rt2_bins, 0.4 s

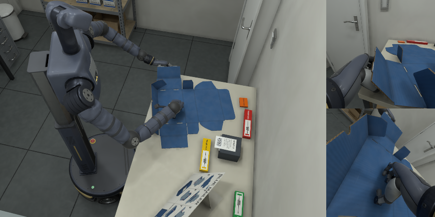R 536 -9 -1, 8 0 -100, 29 96 2, 29, tips 15 17 107, 16 77 108, 6 44 74, -10 40 66, -21 39 60. L 538 278 23, 32 -62 -71, -95 -20 -25, 57, tips 18 -11 125, 21 -82 125, 4 -82 125, -12 -83 122, -28 -85 109. Base. Camera 303 -999 1437, 9 58 -81, 99 -15 1

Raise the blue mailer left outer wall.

0 128 128 128 128 128 128 176 128 128 128 128 128 128 128 128 128 128 128 128 128 128 128 127 110 160 131 126 124 105 126 127 127 128 128 128 128 128 128 128 128 128 128 128 128 128 128 128
